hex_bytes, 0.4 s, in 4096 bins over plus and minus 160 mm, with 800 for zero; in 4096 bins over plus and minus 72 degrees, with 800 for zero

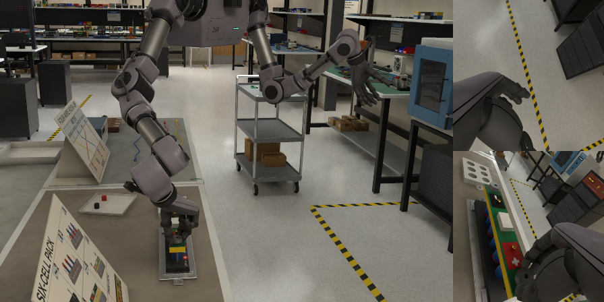R -116 564 1122, 0 100 1, 60 0 80, 22, tips 14 28 124, 22 64 126, 5 64 125, -11 40 66, -27 37 59. L 564 283 1737, 65 58 -49, 3 -66 -75, 96, tips 15 12 123, 26 -105 124, 5 -106 125, -16 -106 122, -40 -102 103. Base. Camera 672, 1 29 96, 100 -2 0

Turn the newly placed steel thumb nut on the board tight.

80480980C80D803CFEF3280A86D7D47F27D07EC8007DF7F37FF8017DD8008007EE800800800800800800000800800800800800800800800800800800800800800800800800800
